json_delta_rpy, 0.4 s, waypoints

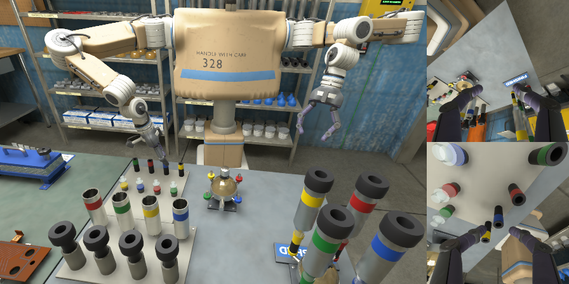R 234 -247 827, -11 33 -94, -95 -31 0, 40, tips 0 -28 146, 0 28 146. L 343 249 1001, 27 -22 -94, 65 76 0, 54, tips 0 36 146, 0 -35 147. Base. Camera 950 -104 1357, -84 5 -54, 4 100 3

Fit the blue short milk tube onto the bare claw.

{"right": {"position": {"x": 0.1, "y": -1.1, "z": -20.5}, "rotation": {"roll": -0.3, "pitch": -0.3, "yaw": -0.5}, "grip": 0.21, "thumb": {"thumb_x": 0.0, "thumb_y": 7.3, "thumb_z": 0.0}, "index": {"index_x": 0.0, "index_y": -6.9, "index_z": 0.0}}, "left": {"position": {"x": -0.1, "y": -0.1, "z": 0.1}, "rotation": {"roll": -0.1, "pitch": 0.0, "yaw": 0.0}, "thumb": {"thumb_x": 0.0, "thumb_y": 0.7, "thumb_z": -0.1}, "index": {"index_x": 0.0, "index_y": -0.4, "index_z": 0.1}}, "base": {"forward": 0.2, "left": -0.1, "turn_left": 0.0}}
